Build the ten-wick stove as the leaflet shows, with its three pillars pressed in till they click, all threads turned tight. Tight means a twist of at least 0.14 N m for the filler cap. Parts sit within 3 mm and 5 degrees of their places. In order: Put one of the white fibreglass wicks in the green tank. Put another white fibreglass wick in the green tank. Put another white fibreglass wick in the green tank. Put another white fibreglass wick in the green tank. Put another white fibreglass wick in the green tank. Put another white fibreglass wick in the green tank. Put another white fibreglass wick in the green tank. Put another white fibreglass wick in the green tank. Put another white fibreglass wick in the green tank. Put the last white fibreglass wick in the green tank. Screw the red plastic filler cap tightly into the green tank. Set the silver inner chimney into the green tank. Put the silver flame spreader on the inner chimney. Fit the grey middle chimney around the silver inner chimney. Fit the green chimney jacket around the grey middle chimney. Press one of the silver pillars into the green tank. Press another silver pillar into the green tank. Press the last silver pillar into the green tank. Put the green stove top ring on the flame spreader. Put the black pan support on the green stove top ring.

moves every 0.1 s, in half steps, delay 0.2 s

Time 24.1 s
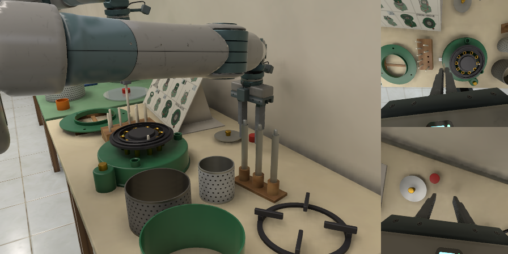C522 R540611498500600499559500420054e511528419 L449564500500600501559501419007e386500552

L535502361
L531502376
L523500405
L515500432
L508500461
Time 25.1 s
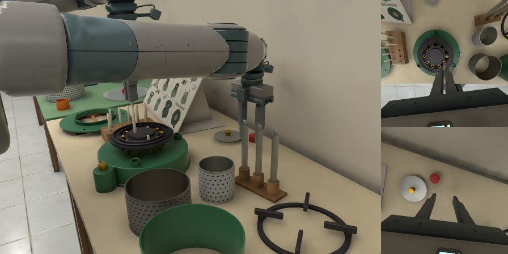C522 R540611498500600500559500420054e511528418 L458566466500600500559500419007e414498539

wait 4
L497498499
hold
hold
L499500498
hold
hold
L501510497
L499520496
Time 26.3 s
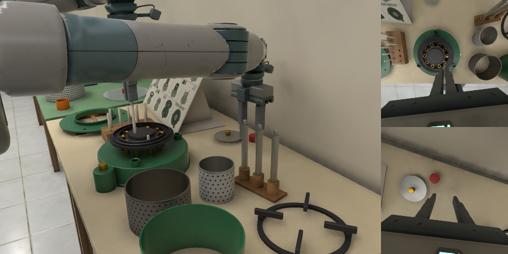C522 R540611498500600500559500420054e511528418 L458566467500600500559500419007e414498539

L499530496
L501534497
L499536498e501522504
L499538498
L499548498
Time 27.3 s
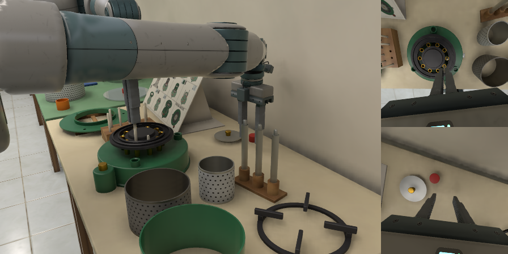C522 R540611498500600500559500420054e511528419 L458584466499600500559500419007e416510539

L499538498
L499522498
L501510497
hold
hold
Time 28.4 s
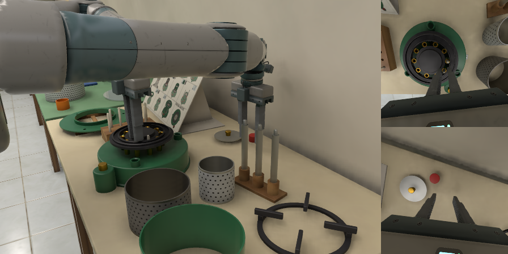C522 R540611498500600500559500420054e511528419 L458593466500600500559500419019e416516539

L496480501
L494466506
L482464527
L469472552
L452484583e406482553
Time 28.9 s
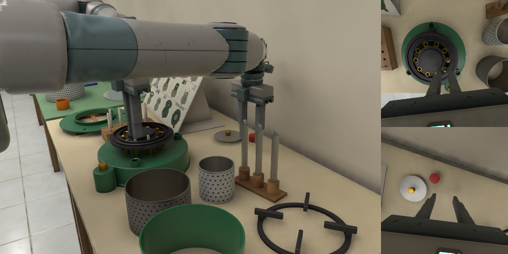C522 R540611498500600500559500420054e511528419 L457589468500600500559500419019e414513540

L438492606500500500503
L430494619
L428496623
L426496624
L426496624
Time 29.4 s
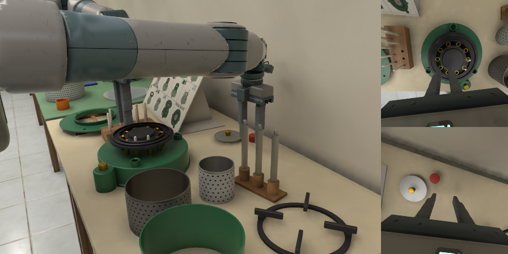C522 R540611498500600499559500420054e511528419 L446587488500600500559500419022e391511551

L427496625
L429496621
L434498614
Re493504512 L442502596e391498503
L457508569
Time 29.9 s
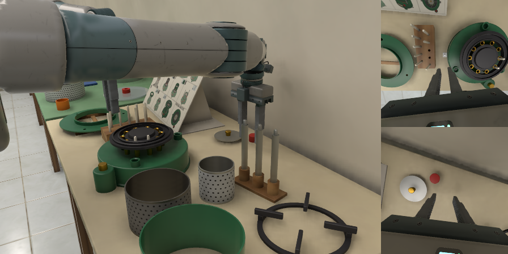C522 R540610498500600499559500420054e511528419 L432587513500600499559499419022e359512557

L474514541
L489514519
hold
L498504501
hold
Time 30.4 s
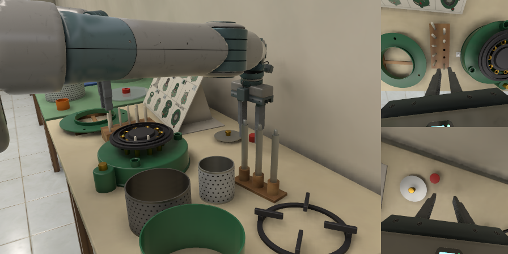C522 R540611498500600499559500420054e511528419 L426589523500600500559500419022e349512557

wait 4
L499498496
L501496494
hold
hold
hold
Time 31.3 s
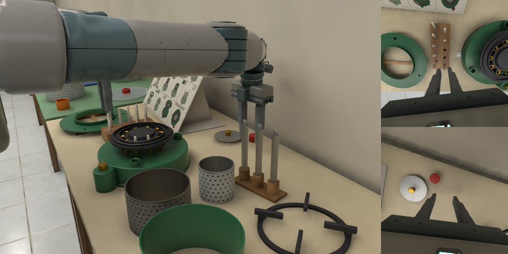C522 R540611498500600499559500420054e511528419 L426589523500600500559500419022e349512557

hold
L498510497
L498522497
L498528497
L499524498
L501516497
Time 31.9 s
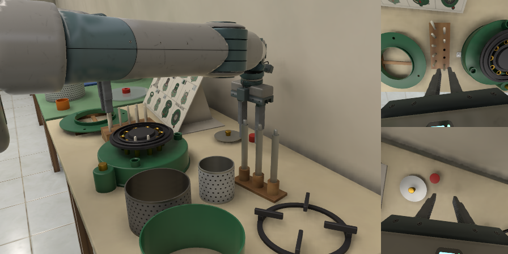C522 R540611498500600499559500420054e511528419 L426592522500600500559500419022e349513557

hold
hold
L499498498502500499478
hold
hold
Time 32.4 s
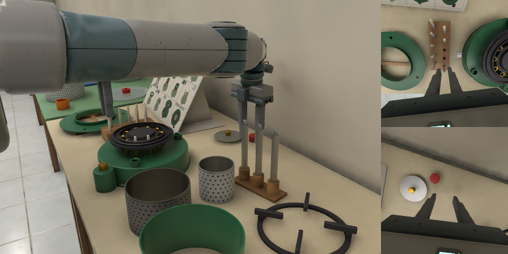C522 R540611498500600499559500420054e511528419 L426594522500600500559500419007e350515557

hold
L501494497
L501476497
L499450496
L499412496
L500382493
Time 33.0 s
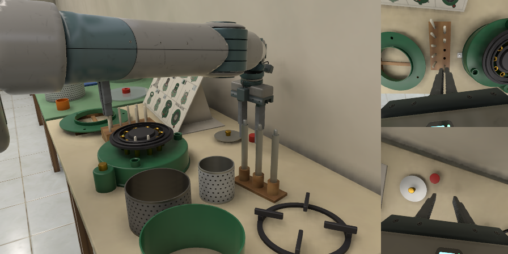C522 R540611498500600499559500420054e511528419 L426593523500600500559500419007e349513557

L514368481e519440499
L529372464e547434498
L556400439
L578432415
L594466399
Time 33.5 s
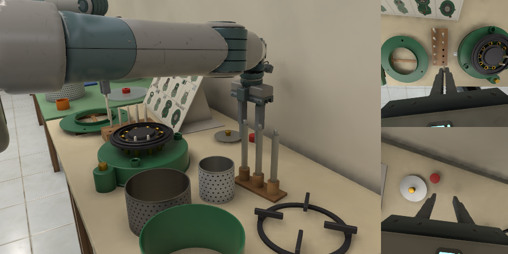C522 R540610498500600499559500420054e511528419 L428573520501600501559500419007e351505557

L602486389
L604496385e658480467
L603500384
L604502385
L602502386
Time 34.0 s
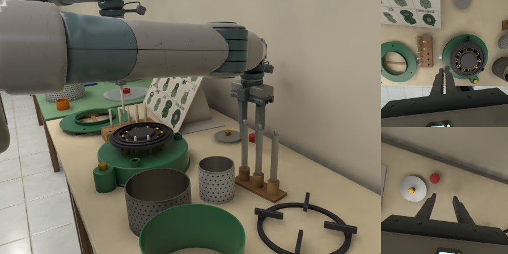C522 R540611498500600499559500420054e511528419 L448565500499600501559501419007e386496552

L597502392
L586502405
L566500425
L545500448
L523500470
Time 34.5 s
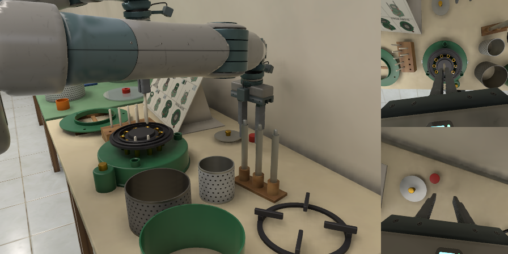C522 R540611498500600499559500420054e511528419 L467565479499600501559501419007e412495540

L510500486
L503498493499500498500
hold
hold
hold
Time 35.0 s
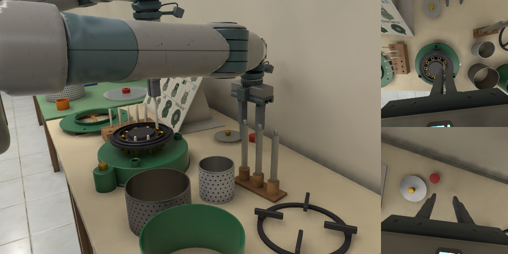C522 R540610498500600500559500420054e511528418 L472565474500600500559500419007e416496537

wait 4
L497498499
hold
hold
hold
L501510497
L499522496
L499532496e504518502
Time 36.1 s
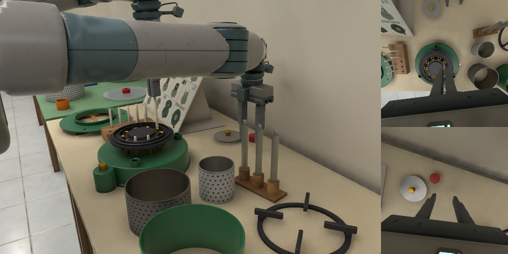C522 R540611498500600500559500420054e511528419 L472566474500600500559500419007e415496537

L499536498e504520502
L499536498e504522502
L498540497e504528502
L499548498e504534502
L499562498e506544501
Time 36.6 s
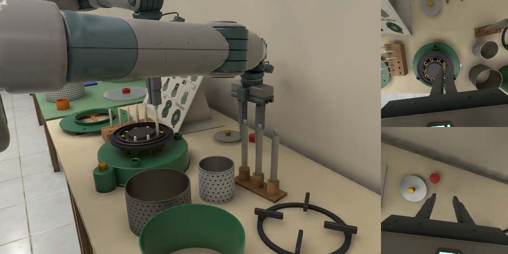C522 R540611498500600499559500420054e511528419 L472573474500600500559500419007e416499538

L499576498e506548501
L499582498
L499574498
L499558498
L498538497
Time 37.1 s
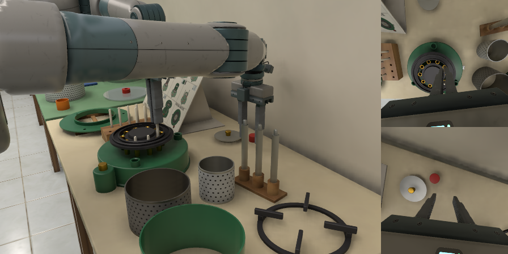C522 R540611498500600500559500420054e511528419 L472587474500600500559500419007e417508538

L499522498
hold
L499504498
hold
hold
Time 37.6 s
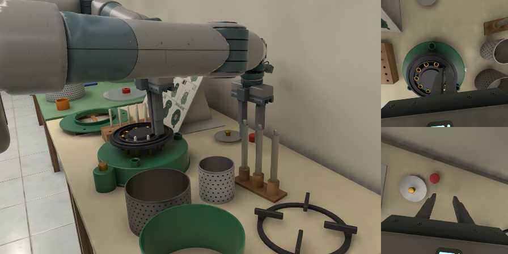C522 R540610498500600500559500420054e511528419 L472593474500600500559500419007e418512538

hold
L499498498500500500512
hold
hold
hold
L497488499
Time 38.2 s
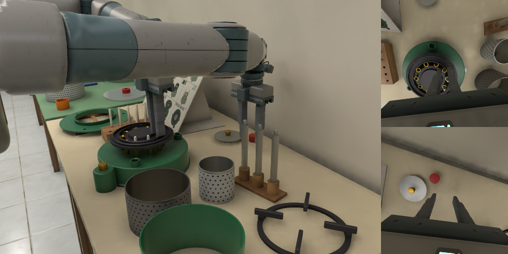C522 R540611498500600500559500420054e511528419 L472593474500600500559500419019e418512538

L497472502
L489462517
L482468541
L468478572
L458486600
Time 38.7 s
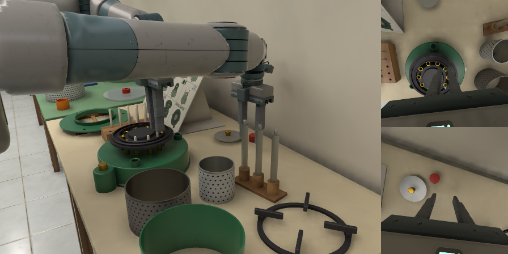C522 R540611498500600500559500420054e511528419 L471589476500600500559500419019e415509539

L449492618500500500503
L446494628e386494552
L443496631
L443494631
L443494631
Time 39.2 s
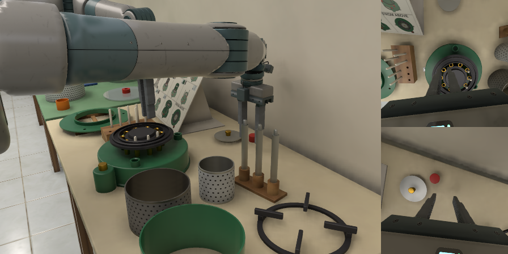C522 R540611498500600500559500420054e511529418 L462587499501600500559499419019e394508550

L443494631e393500528
L447498626e403498521
L451500614
L461506589
L474512558
